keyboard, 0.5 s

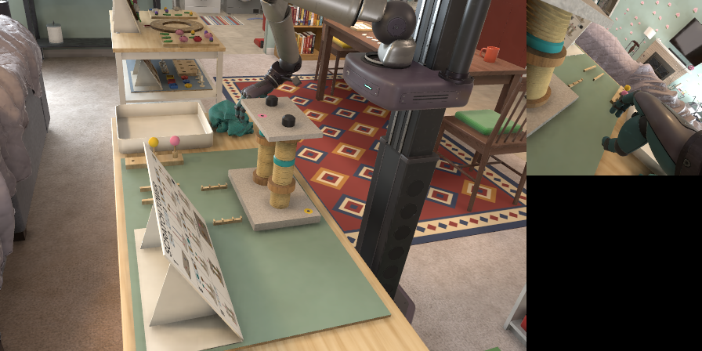R 0 607 1391, -17 98 -10, -86 -20 -47, 47, tips 15 16 124, 23 78 126, 7 78 125, -10 41 65, -21 40 59. Base. Camera 773, 4 51 86, 100 -8 0

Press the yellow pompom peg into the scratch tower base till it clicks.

> a108 f7 s27 e10 x1
